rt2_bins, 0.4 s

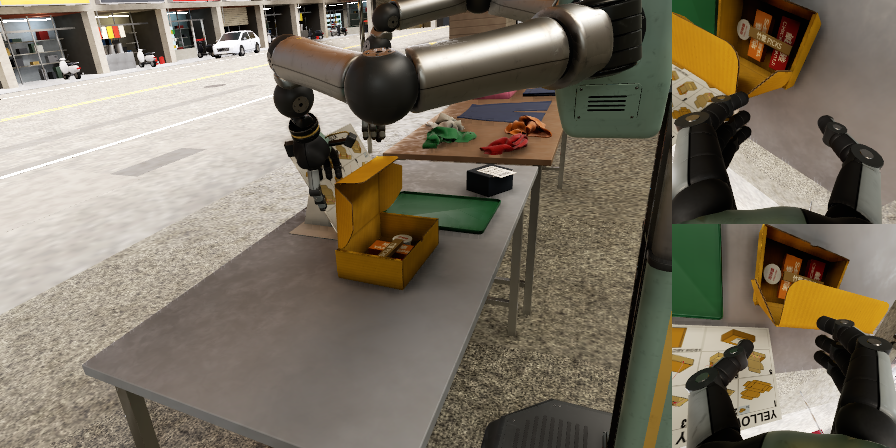R 594 -117 313, -6 32 -95, -25 91 32, 73, tips 0 -46 145, 23 45 146, 0 45 146, -23 44 146. L 581 217 275, 3 -40 -92, -26 88 -39, 80, tips 0 50 145, 23 -48 147, 0 -48 147, -23 -48 147. Base. Camera 71 1092 614, 45 -80 -39, -89 -45 -9

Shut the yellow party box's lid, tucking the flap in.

0 133 104 108 133 147 42 99 128 125 128 128 130 128 128 130 128 128 130 128 147 121 119 143 157 171 78 128 129 128 128 126 128 128 126 128 128 127 128 128 128 128
